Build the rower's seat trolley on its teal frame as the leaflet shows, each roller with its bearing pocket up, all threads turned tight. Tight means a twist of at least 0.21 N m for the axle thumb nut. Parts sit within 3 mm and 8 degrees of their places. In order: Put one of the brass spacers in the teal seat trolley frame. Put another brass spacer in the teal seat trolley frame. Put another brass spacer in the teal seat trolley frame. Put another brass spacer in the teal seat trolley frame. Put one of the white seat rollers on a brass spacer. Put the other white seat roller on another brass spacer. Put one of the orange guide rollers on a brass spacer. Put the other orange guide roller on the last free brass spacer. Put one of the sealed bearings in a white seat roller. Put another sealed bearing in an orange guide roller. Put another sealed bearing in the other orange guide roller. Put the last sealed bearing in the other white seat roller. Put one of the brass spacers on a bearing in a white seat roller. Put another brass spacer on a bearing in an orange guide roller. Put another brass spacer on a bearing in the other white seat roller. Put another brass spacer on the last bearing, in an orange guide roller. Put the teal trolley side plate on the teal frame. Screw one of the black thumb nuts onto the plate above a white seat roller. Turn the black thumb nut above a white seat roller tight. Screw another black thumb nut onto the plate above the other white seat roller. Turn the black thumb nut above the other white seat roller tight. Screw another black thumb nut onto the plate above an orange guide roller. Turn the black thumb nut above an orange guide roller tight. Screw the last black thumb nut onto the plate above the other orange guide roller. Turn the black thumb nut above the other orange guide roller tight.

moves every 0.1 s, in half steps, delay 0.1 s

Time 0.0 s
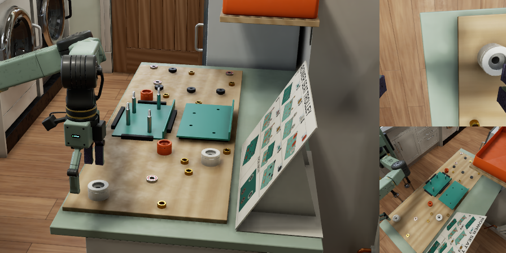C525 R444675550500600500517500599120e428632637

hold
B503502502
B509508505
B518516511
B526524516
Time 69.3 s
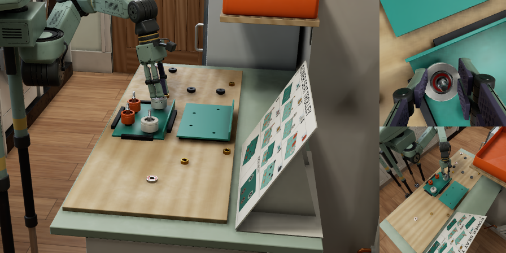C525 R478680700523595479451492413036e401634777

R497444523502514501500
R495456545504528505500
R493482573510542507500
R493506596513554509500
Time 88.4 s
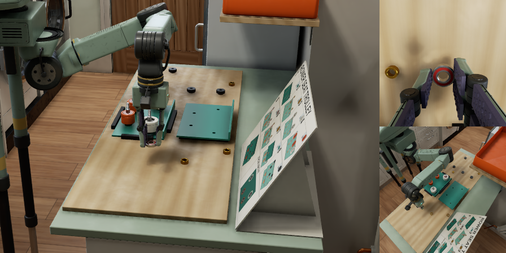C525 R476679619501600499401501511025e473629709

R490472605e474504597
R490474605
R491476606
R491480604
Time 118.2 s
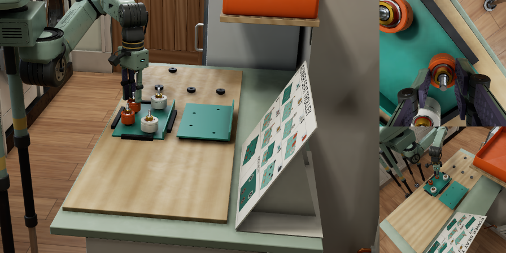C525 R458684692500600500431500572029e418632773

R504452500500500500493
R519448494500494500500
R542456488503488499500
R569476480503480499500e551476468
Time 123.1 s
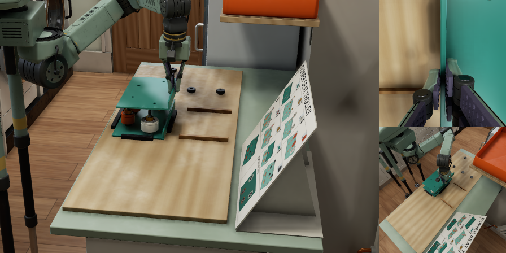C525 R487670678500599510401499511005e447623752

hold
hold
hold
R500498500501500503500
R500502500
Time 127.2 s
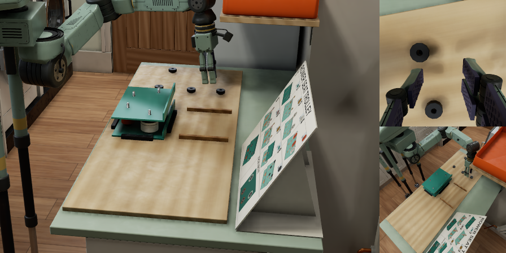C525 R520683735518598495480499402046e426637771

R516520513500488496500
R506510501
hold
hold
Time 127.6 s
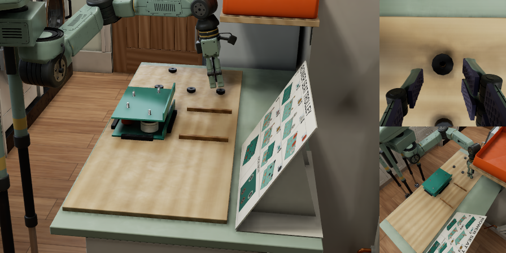C525 R523687739520598497489499401046e426638772

hold
hold
R501502498
R507516499
R513528500502500501500
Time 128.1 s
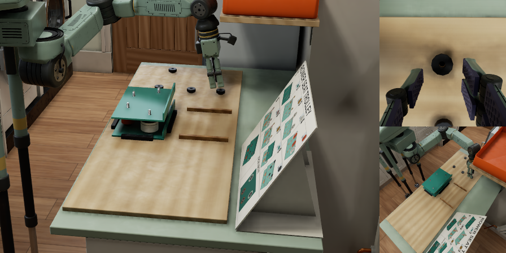C525 R523687738521598497489499401046e427639772

R514530499
R510524498
R504512500
R502504501500500500473
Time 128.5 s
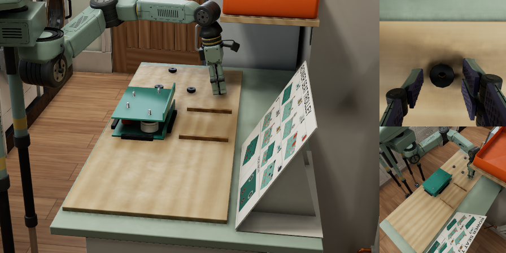C525 R526693738520598498489500401046e429641771

R500502500
hold
R500502500
hold
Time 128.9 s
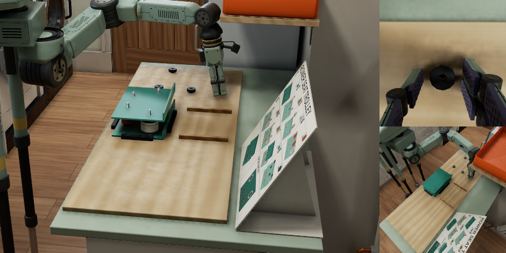C525 R526694738520598498489500401046e429641771

hold
hold
hold
hold
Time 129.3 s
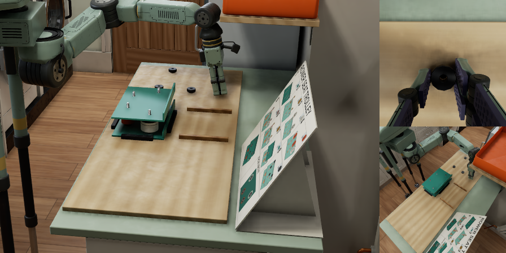C525 R526694738520598498489500401028e429641771

R488474498
R474448493500498500500
R460436470501484498500
R452442445500470500500
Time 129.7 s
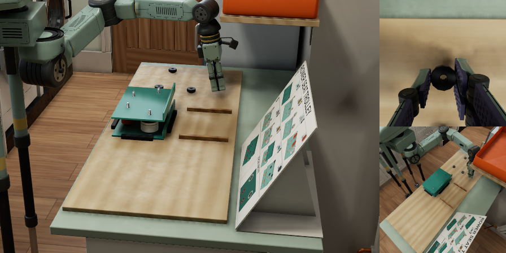C525 R522687737521598498491500400028e425635771

R447452425499462502500e496474491
R446462413499460502500e512500495
R448466409499458502500e523498490
R449466412499460502500e520472479
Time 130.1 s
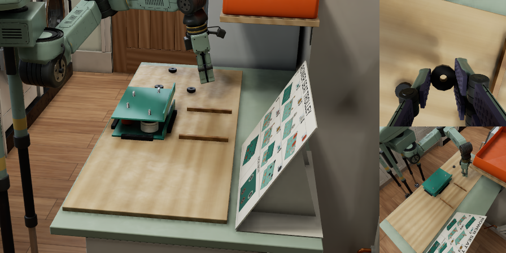C525 R511677720521598504519500402028e426631769

R447468408499460502500e527470474
R446472410499460502500e536478471
R447482408499460502500e538474466
R444490405500458500500e550484461
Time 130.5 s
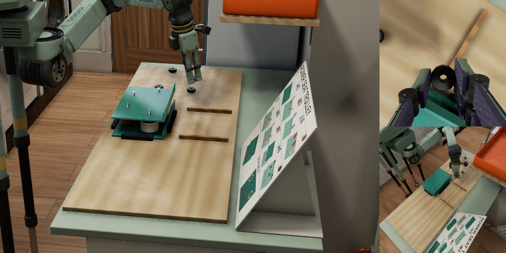C525 R499670701519598510548500412027e433625763

R444496405500458500500e551480455
R444500405499460502500e554480449
R444500405499460502500e558482442
R444500405497458501500e560488437
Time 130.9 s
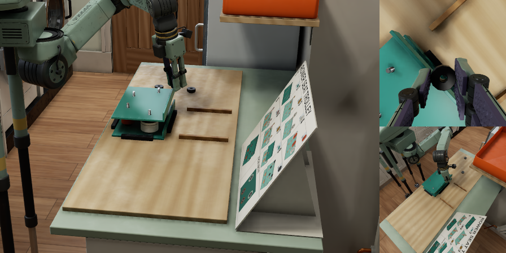C525 R486669680515598516573500431027e445621751

R443500407498458499500e557486431
R446502410500462500500e546476425
R453506421499466502500e547490432
R466512441497474501500e540506451
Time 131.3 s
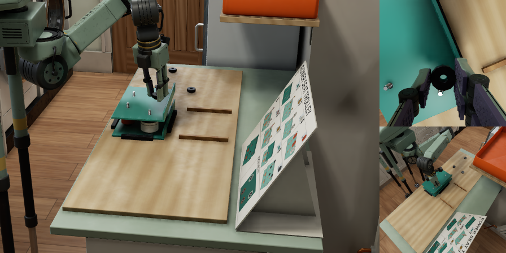C525 R474669660510598520590500455027e456617736

R481516467497486501500
R492514489
R500508500
hold
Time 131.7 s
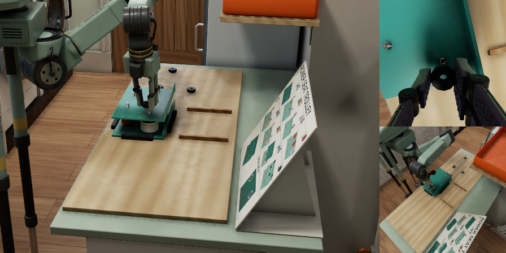C525 R470672654508598519593500464027e459618732

hold
hold
R503502511
R508508520
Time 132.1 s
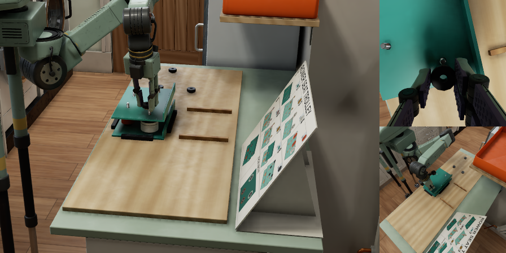C525 R471673655508598519593500464027e458618733

R506514519
R503518511
R503518504
R502514501
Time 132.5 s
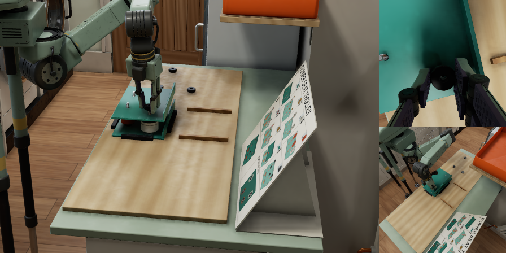C525 R472676658508598519593499464027e458620736

R500510500
hold
R500500500502500501500
hold
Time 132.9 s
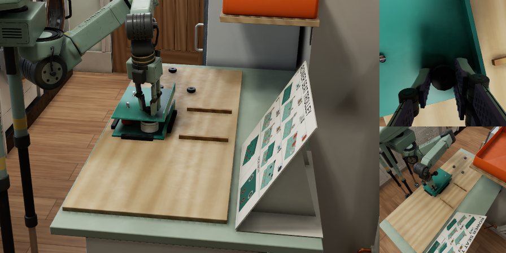C525 R472677658508598519593500464027e458621736

R500500500500500500510
R500500500500500500509
hold
hold
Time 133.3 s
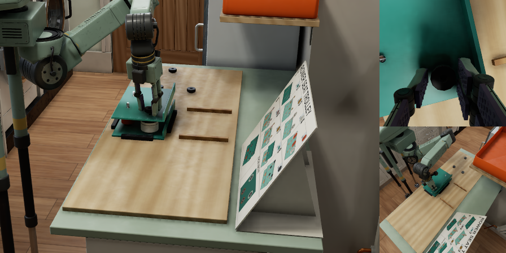C525 R472677658508598519593499464037e458620736

R500500500499500502500
R502500501488498505500
R502500501477498510500
R501500503474500511500
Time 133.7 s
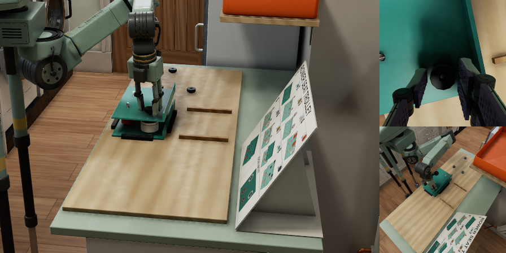C525 R472677658504599511593500465037e457624740

R502500501477500508500e495546540
hold
R502502501497500501500
R500500500
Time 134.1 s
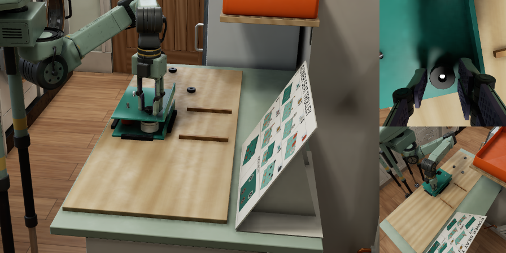C525 R472677658500600501593500464037e456630746

hold
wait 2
R500502500499546502487
R500502500499592502500
R500502500500610500500e516532499
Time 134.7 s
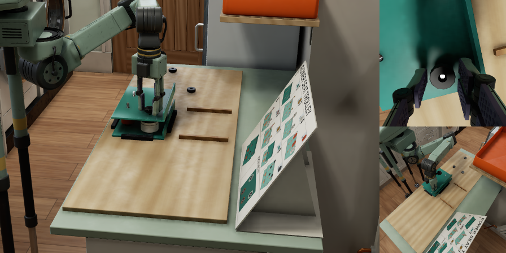C525 R472677658499600500583501444034e459635745

R500500500500610500500e507512499
R500500500500610500500e502504501
R500500500500612500500e495490502
R501500498500608500494e497494501
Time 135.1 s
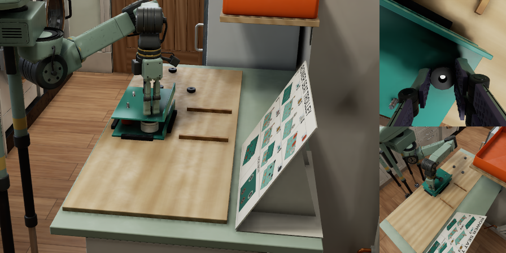C525 R472678658500600500514501401028e459636745

R501500498500610500500e501500498
R501500498499612502500e499500502
R501500498499612502500e502504501
R501500498497610501500e499502502
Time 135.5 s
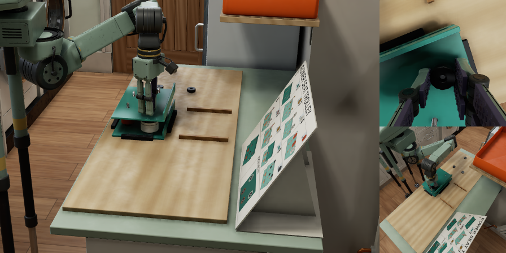C525 R472678658500600501436500423028e459636745

R501500498497610501500e502506501
R501500498500612500500e503504499
R501500498500610500500e501500498
R499500497499612502500e500498500
